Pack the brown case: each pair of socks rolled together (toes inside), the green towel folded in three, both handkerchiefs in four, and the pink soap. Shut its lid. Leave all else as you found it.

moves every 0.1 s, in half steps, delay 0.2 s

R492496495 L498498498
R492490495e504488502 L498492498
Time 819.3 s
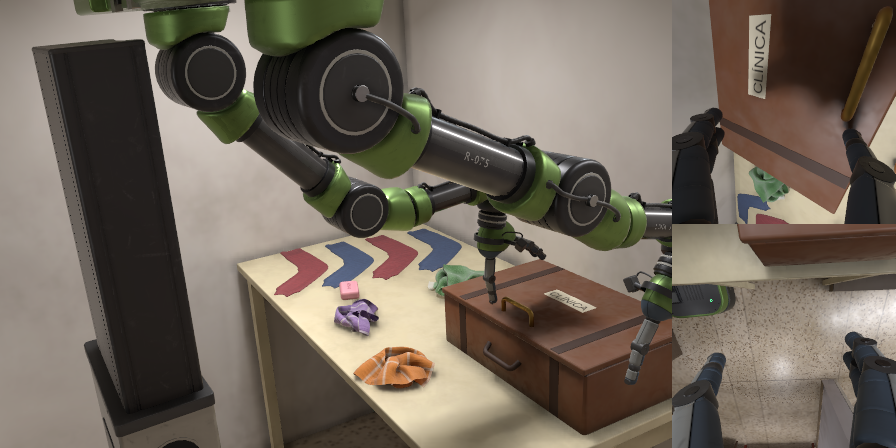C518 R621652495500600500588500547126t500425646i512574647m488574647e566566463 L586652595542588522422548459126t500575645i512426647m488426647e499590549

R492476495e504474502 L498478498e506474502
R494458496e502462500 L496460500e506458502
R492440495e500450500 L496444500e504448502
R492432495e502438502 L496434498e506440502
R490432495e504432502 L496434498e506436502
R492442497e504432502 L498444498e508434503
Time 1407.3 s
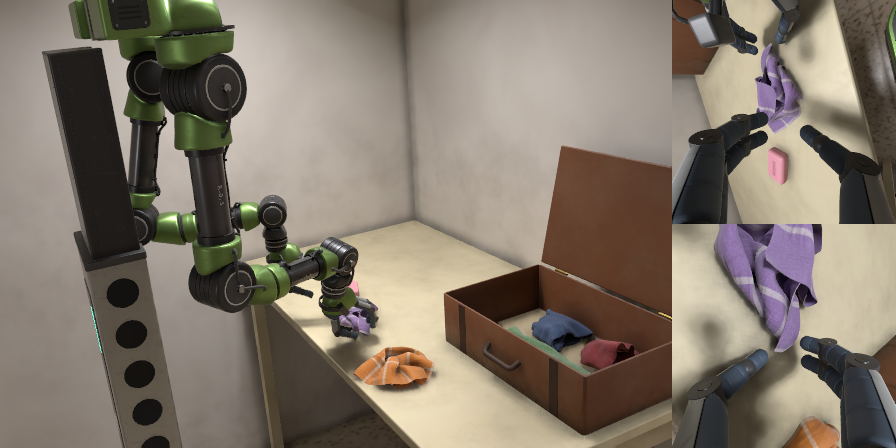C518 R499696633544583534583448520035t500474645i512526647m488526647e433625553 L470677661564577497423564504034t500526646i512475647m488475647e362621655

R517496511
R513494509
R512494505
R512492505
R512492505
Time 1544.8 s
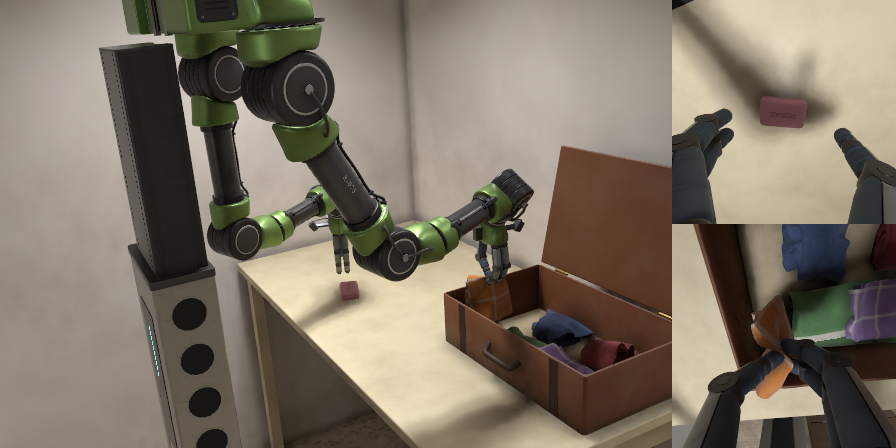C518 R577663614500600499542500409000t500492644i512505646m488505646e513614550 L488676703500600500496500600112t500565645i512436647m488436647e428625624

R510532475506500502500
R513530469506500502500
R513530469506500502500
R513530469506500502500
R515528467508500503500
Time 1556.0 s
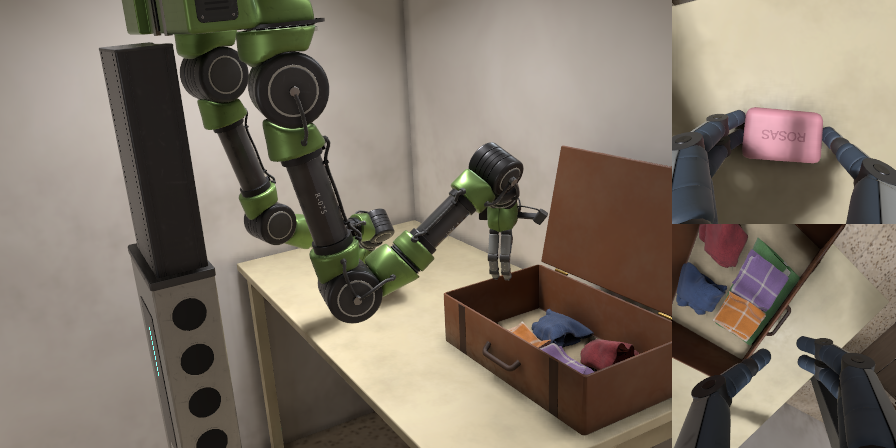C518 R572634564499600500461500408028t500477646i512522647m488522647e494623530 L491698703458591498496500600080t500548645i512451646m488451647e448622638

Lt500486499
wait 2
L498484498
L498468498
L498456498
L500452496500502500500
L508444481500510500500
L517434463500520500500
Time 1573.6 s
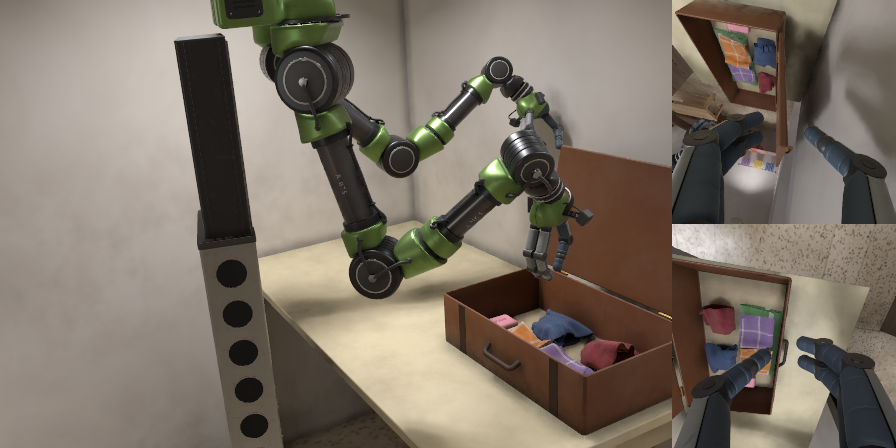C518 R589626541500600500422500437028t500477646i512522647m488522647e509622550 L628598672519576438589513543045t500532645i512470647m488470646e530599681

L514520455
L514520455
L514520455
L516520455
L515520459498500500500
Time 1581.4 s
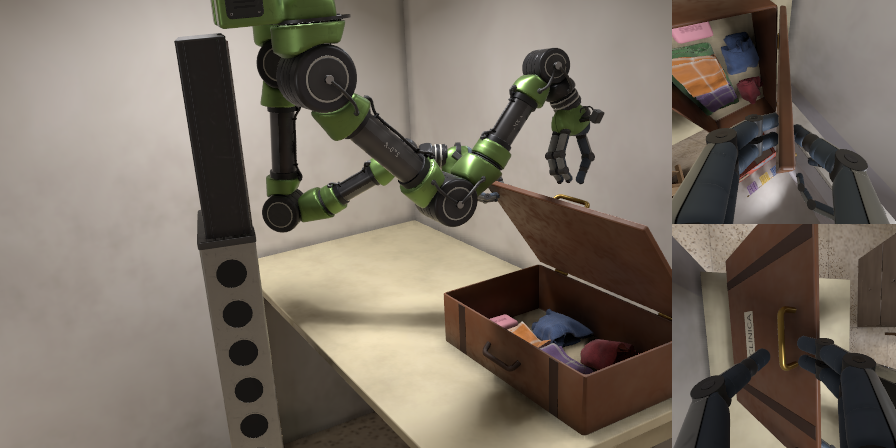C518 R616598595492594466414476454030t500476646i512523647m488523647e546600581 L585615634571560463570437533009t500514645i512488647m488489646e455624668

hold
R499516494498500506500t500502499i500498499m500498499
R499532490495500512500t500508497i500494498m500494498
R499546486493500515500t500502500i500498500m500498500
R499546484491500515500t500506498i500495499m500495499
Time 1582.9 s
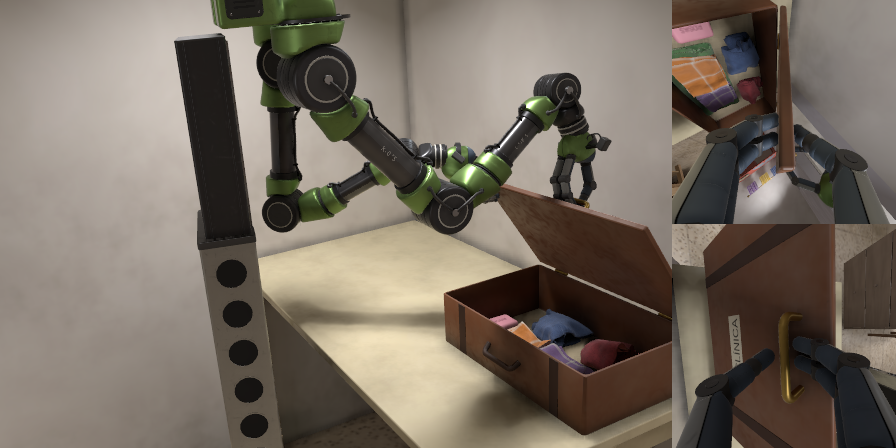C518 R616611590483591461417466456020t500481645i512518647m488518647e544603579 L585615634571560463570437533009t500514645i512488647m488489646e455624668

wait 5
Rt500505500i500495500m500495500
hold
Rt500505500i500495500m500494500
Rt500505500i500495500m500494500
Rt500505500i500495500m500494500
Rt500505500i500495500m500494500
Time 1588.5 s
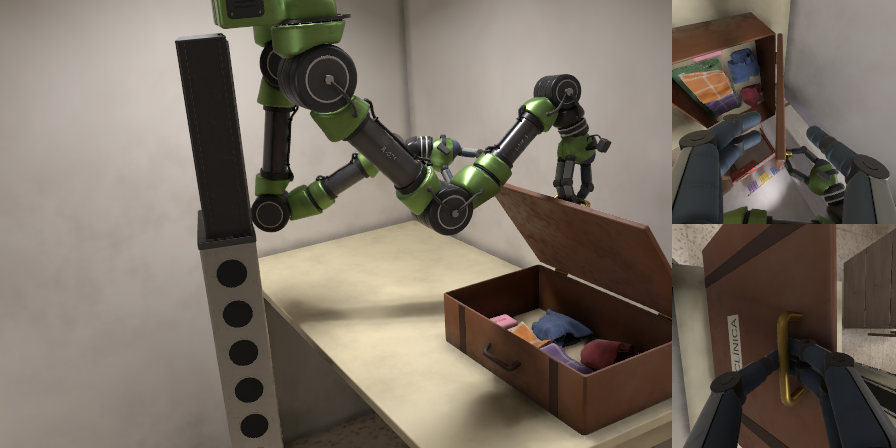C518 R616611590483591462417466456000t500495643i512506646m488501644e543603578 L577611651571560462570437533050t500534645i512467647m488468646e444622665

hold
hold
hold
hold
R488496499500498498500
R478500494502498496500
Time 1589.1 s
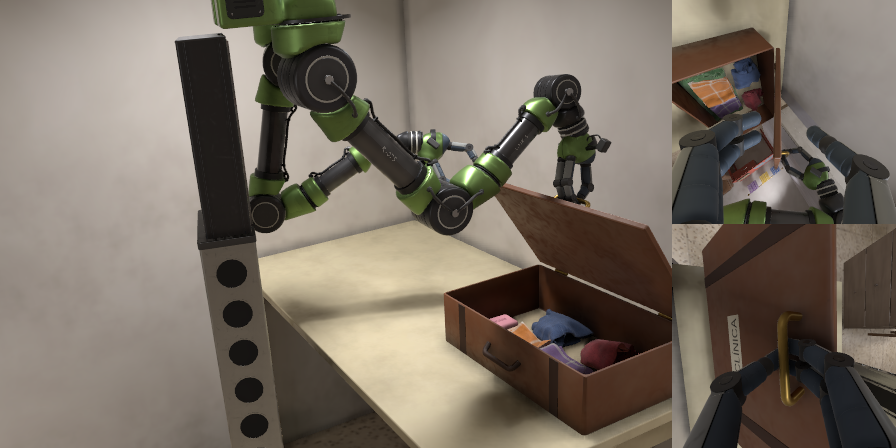C518 R616611590483591462417466456000t500495643i512506646m488501644e543603578 L573609656571560463570437533050t500534645i512467647m488468646e442622663

R469506489502498494500
R463510487502500494500
R457516484503500492500
R453518482505500492500
R451524482505500490500
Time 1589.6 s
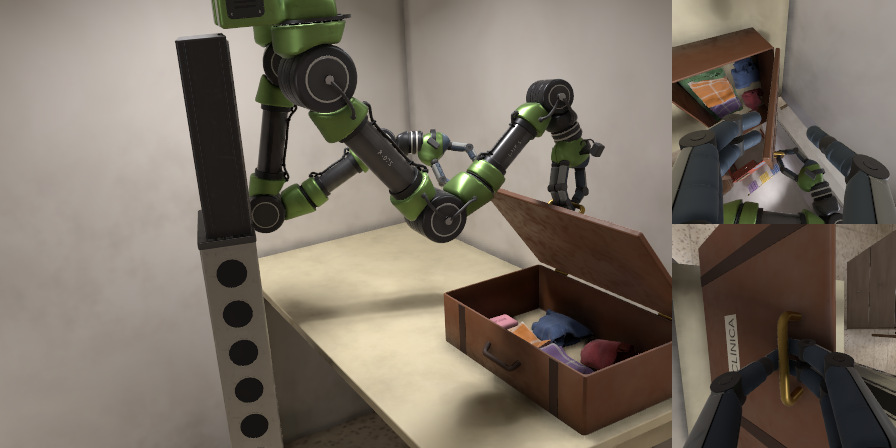C518 R611614588486592463416469455000t500495643i512506646m488500644e538608576 L574609656571560463570437533050t500534645i512467647m488468646e442622663

R449526482505500490500
R449528482505500490500i500486493
R451530482505500490500
R453532482505498492500
R453532482505498490500
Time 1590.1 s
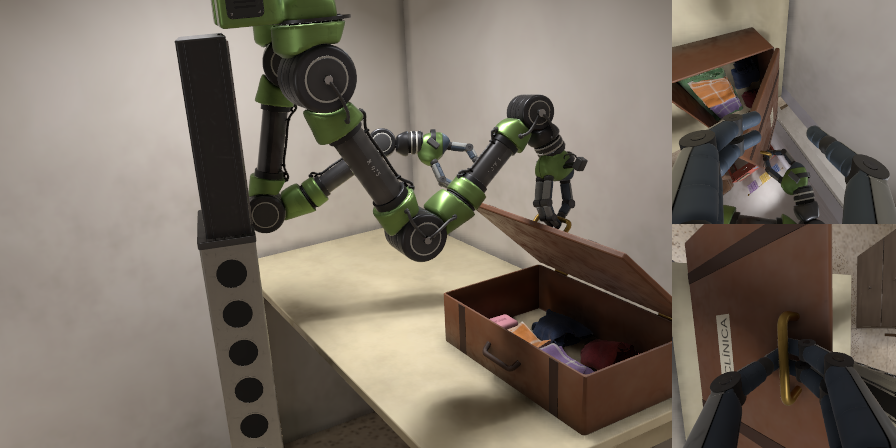C518 R604620584491594466414476454000t500495644i512505646m488500644e529614572 L573609656571560463570437533050t500534645i512467647m488468646e442622663

R455536482505498490500
R455536484505500490500
R457538484505500490500
R459540485505500492500
R459542485505500490500
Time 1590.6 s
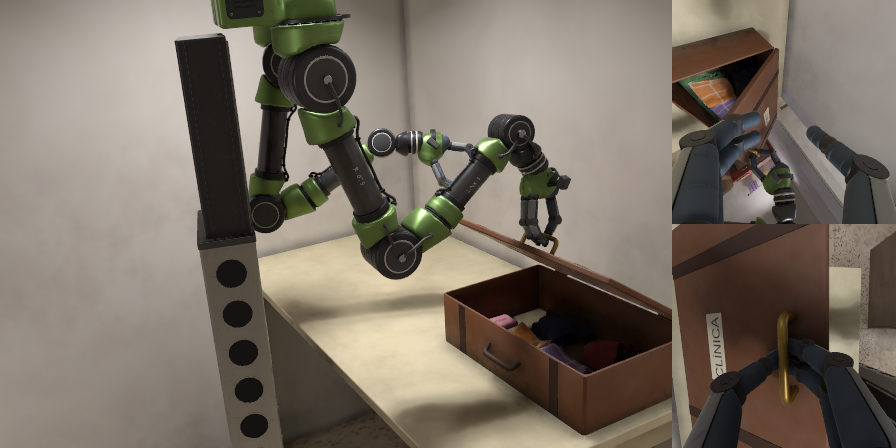C518 R595629580498595470413483453000t500495643i512505646m488500644e513621566 L573609656571560463570437533050t500534645i512467647m488468646e442622663

R461544487505500490500
R463544487505500490500
R465546487505500490500
R467544489505500490500
R469544489503500492500
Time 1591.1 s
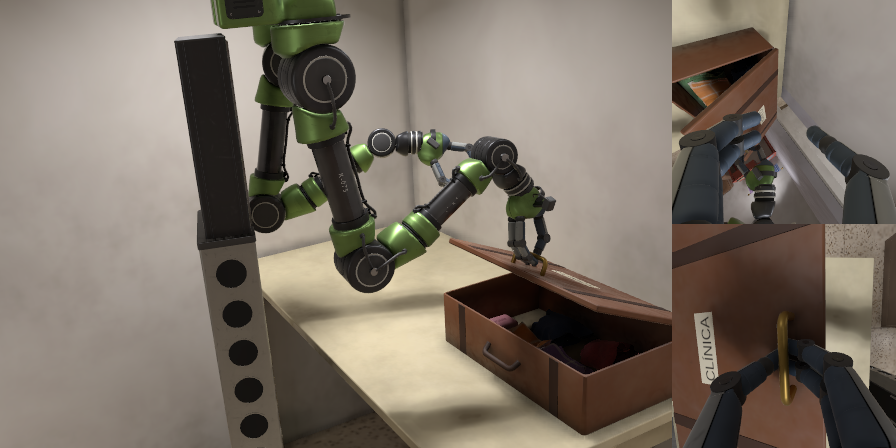C518 R589638577504596473412491453000t500495643i512504646m488500644e499624561 L573609656571560463570437533050t500534645i512467647m488468646e442622663

R471544490503500492500
R473544492503500492500
R475544492505498492500
R477542492505498492500
R480538494505500492500
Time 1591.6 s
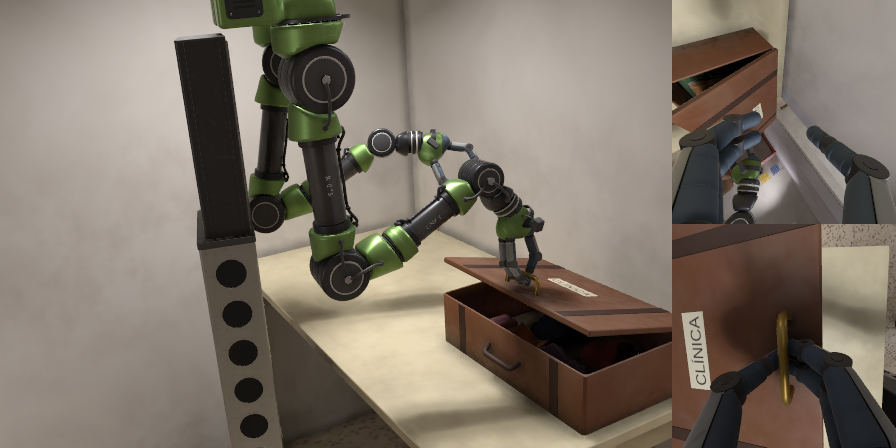C518 R585648575509597476412497453000t500495643i512503645m488500644e487625557 L573609656571560463570437533050t500534645i512467647m488468646e442622663

R482534495502500494500
R484532495502500494500
R484530497502500494500
R486526497
R488522497502500496500
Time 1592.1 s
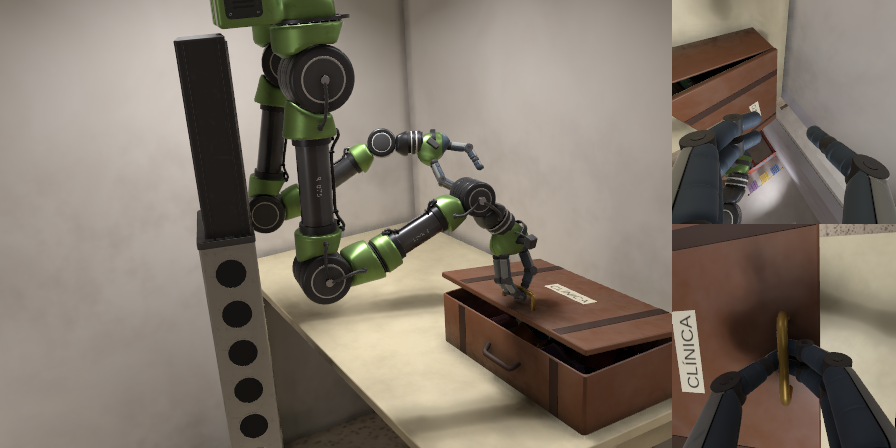C518 R583655574514597478412502453000t500496643i512503645m488500644e480625555 L573609656571560463570437533050t500534645i512467647m488468646e442622663

R488520497
R490516497502500496500
R490514499
R492512499
R492510499i500488494
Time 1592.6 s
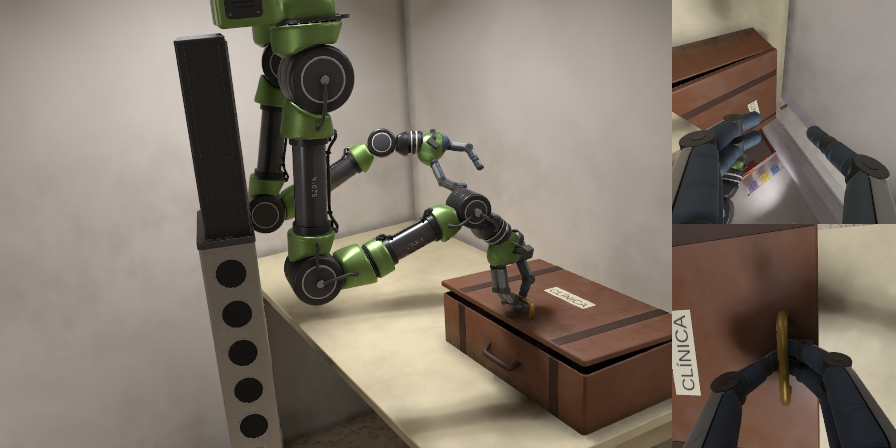C518 R582659574516597479412504453000t500496643i512503645m488500644e477624554 L573609656571560463570437533050t500534645i512467647m488468646e442622663

R492508499500498498500
hold
Ri500489494
R494500500500500500500
hold
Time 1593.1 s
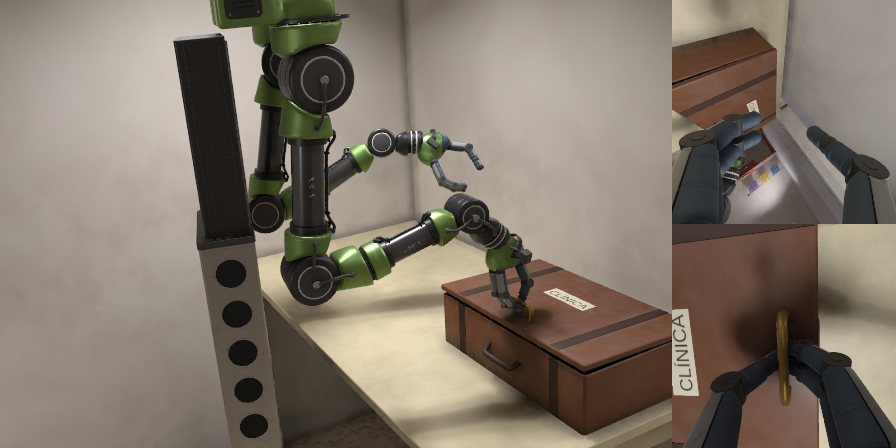C518 R582661574517596480412506452000t500496643i512503645m488500644e475624554 L573609656571560463570437533050t500534645i512467647m488468646e443622663

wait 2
R494502500
R494504500
R492506499500500498500
R492506499
R492506499
hold
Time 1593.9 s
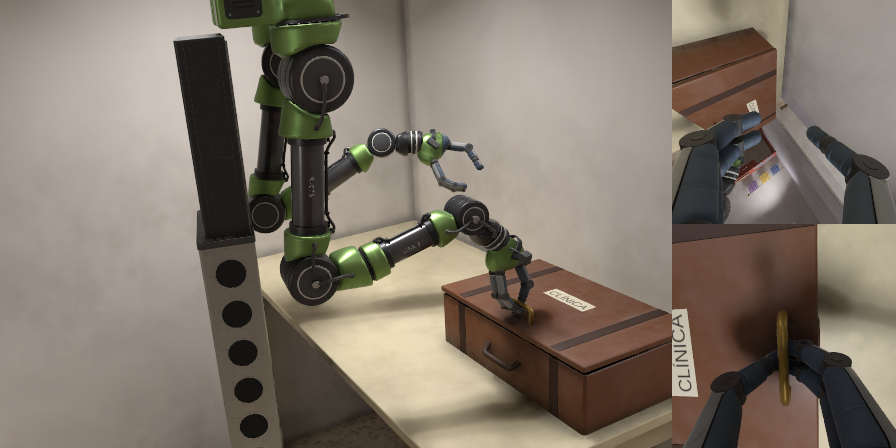C518 R582662574517596480412506453000t500496643i512502645m488500644e475624554 L573609656571560463570437533050t500534645i512467647m488468646e443622663

R494504500
R494504500
hold
hold
hold
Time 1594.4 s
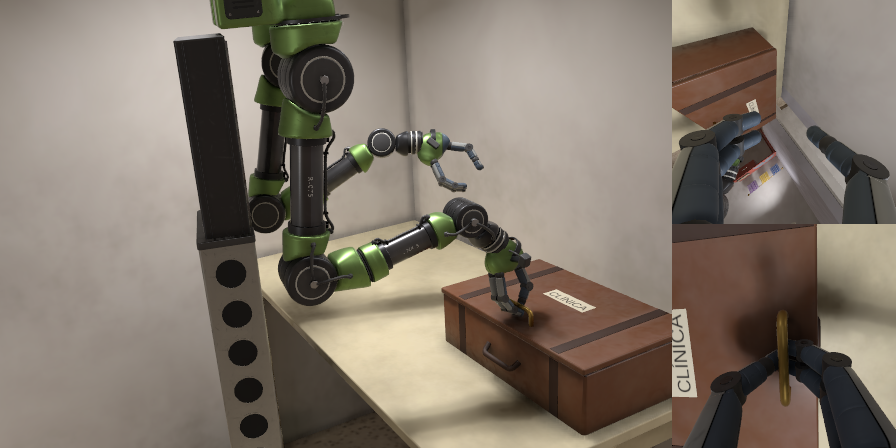C518 R582663574518596480412506453000t500496643i512502645m488500644e474624553 L573609656571560463570437533050t500534645i512467647m488468646e443622663

R494500500t500511495i500493497m500495497
Rt500501500i500501500m500502500
Rt500492502i500508502m500509502
Rt500483502i500516501m500516502
Rt500481501i500521501m500517501
Rt500485501m500517501
hold
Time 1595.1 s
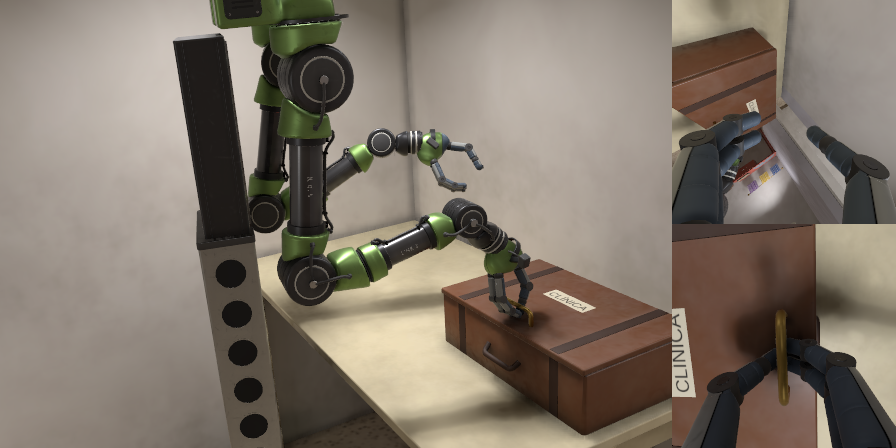C518 R581663574518596480412506453004t500488645i512510646m488509646e474624553 L573609656571560463570437533050t500534645i512467647m488468646e443622663

Rt500496500m500509501
Rm500507501
Rm500507501
hold
Rm500506501
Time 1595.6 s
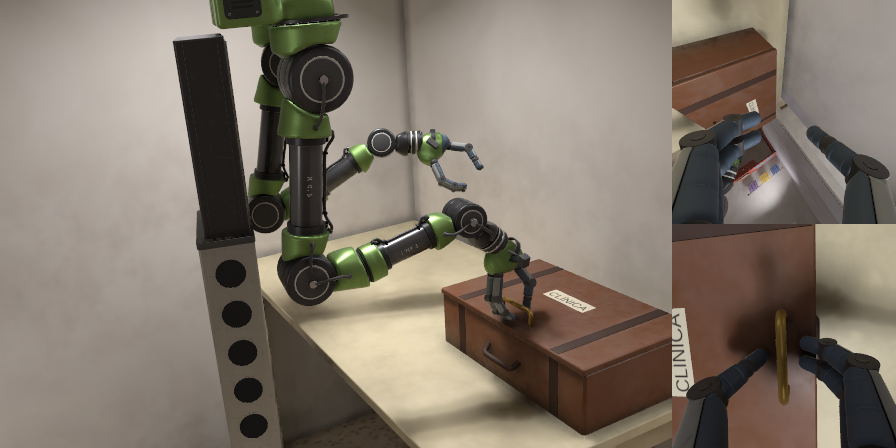C518 R581663574518596480412506453035t500473645i512526647m488524646e474624553 L573609656571560463570437533050t500534645i512467647m488468646e443622663

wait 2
R494486501t500491500i500509500m500514500
R492470505t500483500i500517500m500525499
R489456507m500521499
R489450509m500507500
R489450511m500498501
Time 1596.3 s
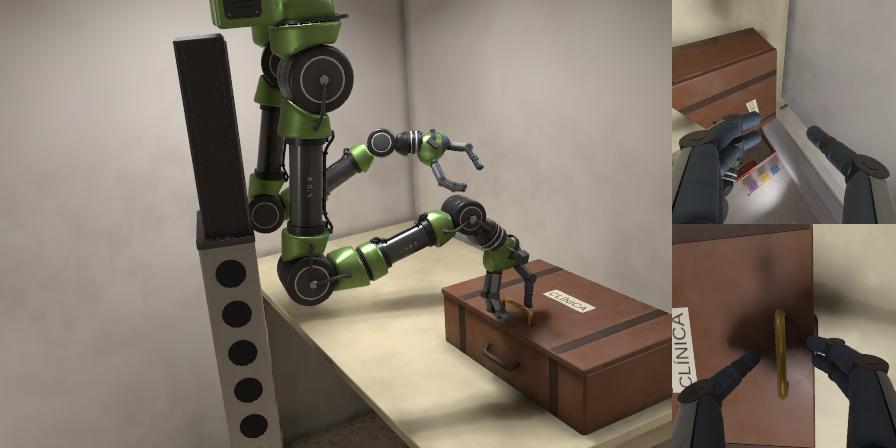C518 R580659574518596480412506453066t500459645i512539647m488546646e474624553 L573609656571560463570437533050t500534645i512467647m488468646e443622663

R491446509m500495501
R496428504
R500410496
R505394492
R507388491
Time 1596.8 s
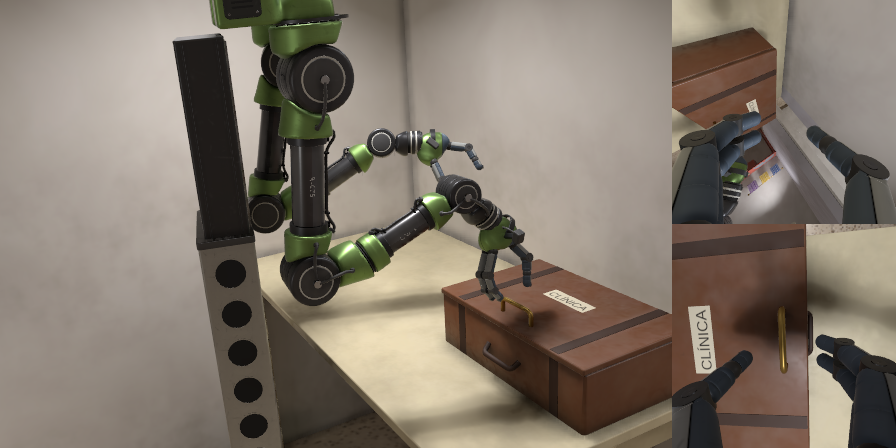C518 R579646576518596480412507453069t500456645i512542647m488543647e477624554 L573609656571560463570437533050t500534645i512467647m488468646e443622663

R507386491
R507390491
R505420492500500500500
hold
R498484498
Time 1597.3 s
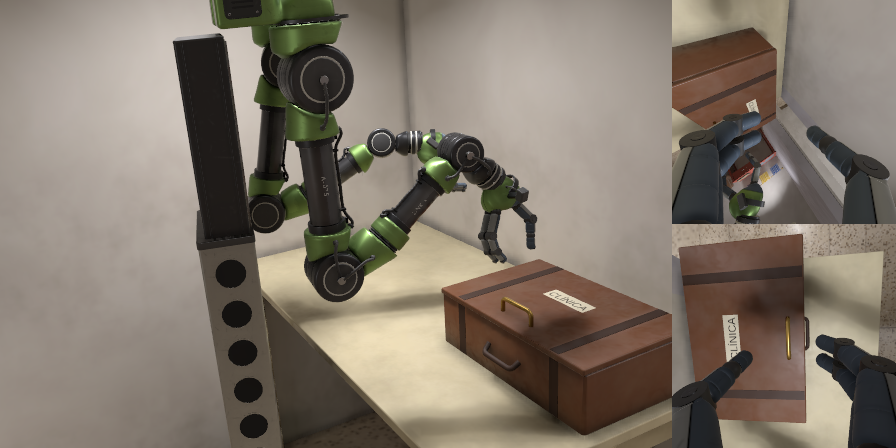C518 R581625574518596480412507452069t500456645i512542647m488543647e490625558 L573609656571560463570437533050t500534645i512467647m488468646e443622663

hold
hold
hold
hold
hold
R500502498
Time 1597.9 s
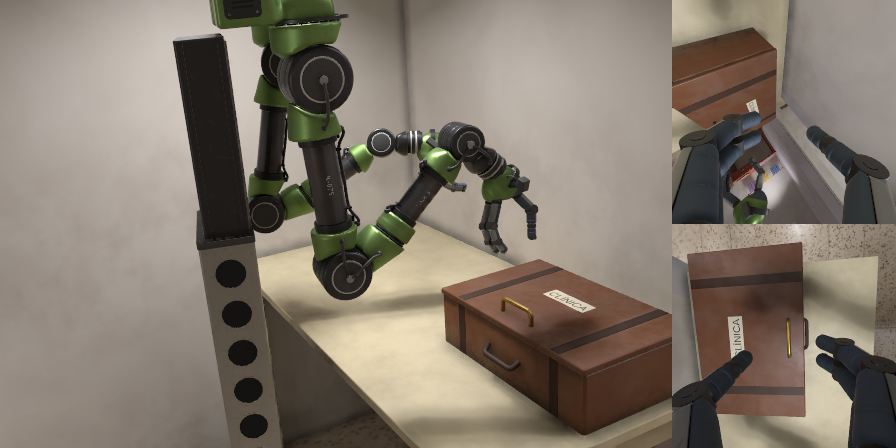C518 R581623574518596480412506453069t500456645i512542647m488543647e491625558 L573609656571560463570437533050t500534645i512467647m488468646e443622663

hold
R500502498
hold
hold
hold
hold
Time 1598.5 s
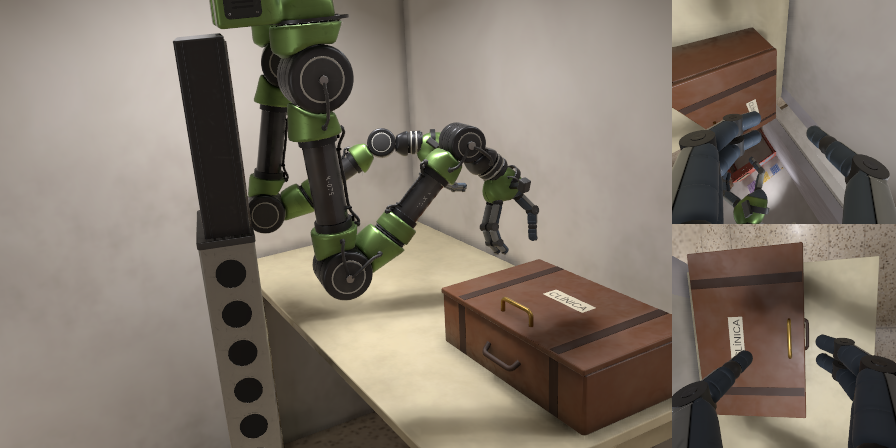C518 R581624574518596480412507453069t500456645i512542647m488543647e491625558 L573609656571560463570437533050t500534645i512467647m488468646e443622663

hold
hold
hold
hold
hold
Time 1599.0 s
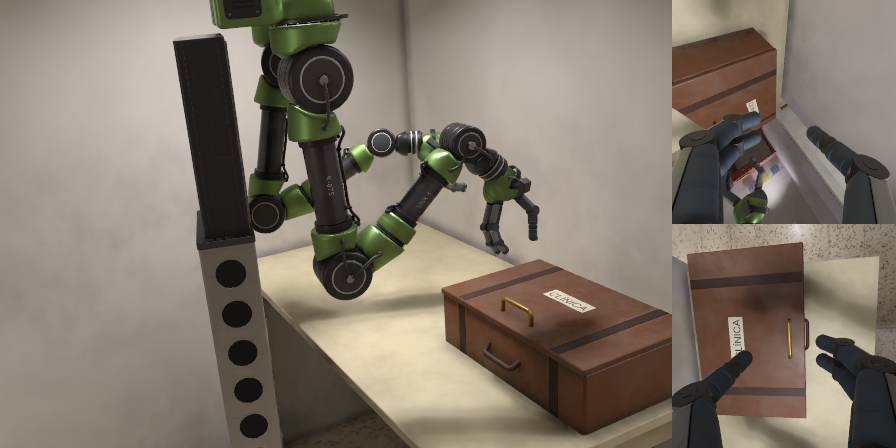C518 R581624574518596480412506453069t500456645i512542647m488543647e491625558 L573609656571560463570437533050t500534645i512467647m488468646e443622663

done
